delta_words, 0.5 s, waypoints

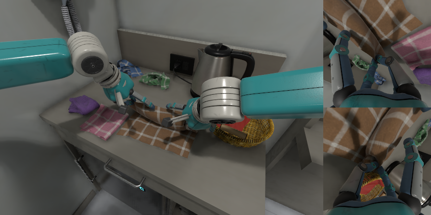R 89 338 335, -7 79 60, 47 -51 72, 0, tips 0 -6 123, 75 0 122, 0 8 123, -75 0 122. L -97 316 392, 25 88 39, -38 46 -80, 0, tips 0 3 124, 76 0 121, 0 -4 127, -75 0 122. Base. Head 13 41. Camera 531, 0 66 75, 100 0 0

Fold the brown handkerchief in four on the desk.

R right 7 up 16 away 16 tipnear 1 cw 10 tipleft 9 open 1t500508495i500500500m500487492r499500500 L right 9 up 20 away 22 tipnear 3 ccw 1 tipleft 1t500481487i500500500m500533478r500500500 B500500500 E501500
